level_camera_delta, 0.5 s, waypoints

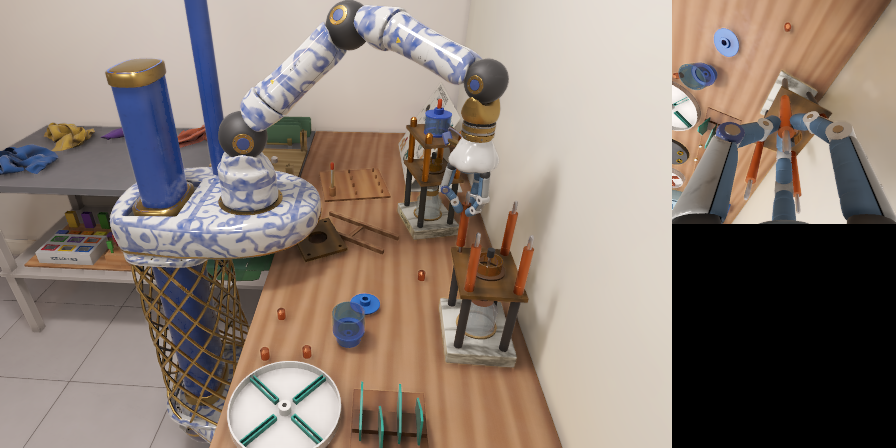R 259 470 812, 0 100 -1, 99 0 -13, 12, tips 0 -13 146, 15 8 146, -10 6 146. Base. Camera 762, -1 53 85, 100 1 0

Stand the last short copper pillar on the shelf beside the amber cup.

R500519500500500500488t501514492i483490490m518490489 B499499500
